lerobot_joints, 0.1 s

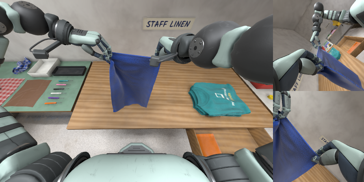R joints 161 35 76 128 67 -6 8, 419 -75 1302, 31 19 -93, 94 6 32, 0, tips 13 32 106, 19 44 106, 8 44 107, -10 38 102. L joints 115 56 108 101 57 -49 -92, 419 115 1304, 4 -41 -91, -5 91 -42, 0, tips 11 -40 102, 18 -47 106, 2 -50 106, -12 -45 104. Torso joints 795. Base. Head 0 55. Camera 126 1 1518, 57 0 -82, 0 -100 0
{"right_j1.pos": 161.3, "right_j2.pos": 35.0, "right_j3.pos": 75.8, "right_j4.pos": 128.2, "right_j5.pos": 67.4, "right_j6.pos": -5.8, "right_j7.pos": 7.5, "right_grip.pos": 0, "right_thumb_x.pos": 13.5, "right_thumb_y.pos": 31.7, "right_thumb_z.pos": 105.6, "right_index_x.pos": 18.5, "right_index_y.pos": 43.6, "right_index_z.pos": 106.0, "right_middle_x.pos": 7.5, "right_middle_y.pos": 43.8, "right_middle_z.pos": 106.5, "right_ring_x.pos": -10.1, "right_ring_y.pos": 38.1, "right_ring_z.pos": 101.7, "left_j1.pos": 114.8, "left_j2.pos": 56.0, "left_j3.pos": 108.4, "left_j4.pos": 101.1, "left_j5.pos": 57.0, "left_j6.pos": -49.0, "left_j7.pos": -92.3, "left_grip.pos": 0, "left_thumb_x.pos": 11.2, "left_thumb_y.pos": -40.0, "left_thumb_z.pos": 101.9, "left_index_x.pos": 18.4, "left_index_y.pos": -46.6, "left_index_z.pos": 105.5, "left_middle_x.pos": 2.5, "left_middle_y.pos": -49.7, "left_middle_z.pos": 106.5, "left_ring_x.pos": -11.5, "left_ring_y.pos": -45.3, "left_ring_z.pos": 103.5, "t1.pos": 795.4, "forward.pos": 0.0, "left.pos": 0.0, "turn_left.pos": 0.0, "pan.pos": 0.0, "tilt.pos": 55.0}

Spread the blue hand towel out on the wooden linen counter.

{"right_j1.pos": 158.3, "right_j2.pos": 38.1, "right_j3.pos": 80.2, "right_j4.pos": 132.0, "right_j5.pos": 69.1, "right_j6.pos": -6.8, "right_j7.pos": 8.4, "right_grip.pos": 0, "right_thumb_x.pos": 17.0, "right_thumb_y.pos": 66.4, "right_thumb_z.pos": 87.7, "right_index_x.pos": 15.4, "right_index_y.pos": 23.5, "right_index_z.pos": 95.8, "right_middle_x.pos": 3.7, "right_middle_y.pos": 32.0, "right_middle_z.pos": 99.9, "right_ring_x.pos": -10.5, "right_ring_y.pos": 38.6, "right_ring_z.pos": 101.7, "left_j1.pos": 112.3, "left_j2.pos": 56.6, "left_j3.pos": 109.9, "left_j4.pos": 103.0, "left_j5.pos": 58.3, "left_j6.pos": -51.9, "left_j7.pos": -95.9, "left_grip.pos": 0, "left_thumb_x.pos": 15.9, "left_thumb_y.pos": -60.4, "left_thumb_z.pos": 90.7, "left_index_x.pos": 16.5, "left_index_y.pos": -30.0, "left_index_z.pos": 98.2, "left_middle_x.pos": 3.9, "left_middle_y.pos": -38.2, "left_middle_z.pos": 100.6, "left_ring_x.pos": -9.3, "left_ring_y.pos": -37.0, "left_ring_z.pos": 100.3, "t1.pos": 795.7, "forward.pos": 0.0, "left.pos": 0.0, "turn_left.pos": 0.0, "pan.pos": 0.0, "tilt.pos": 54.9}
